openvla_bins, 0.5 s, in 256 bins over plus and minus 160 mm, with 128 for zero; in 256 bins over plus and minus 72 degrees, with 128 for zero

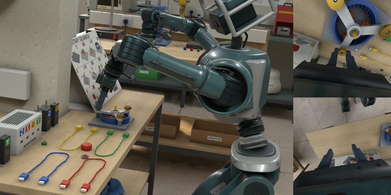R -4 -135 2049, -10 96 26, -18 24 -95, 60. L -176 26 1814, -39 89 23, 1 26 -97, 25. Base. Camera 574, 9 -96 -26

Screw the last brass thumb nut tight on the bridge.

128 128 128 128 128 128 139 128 128 128 129 129 125 92 128 128 128
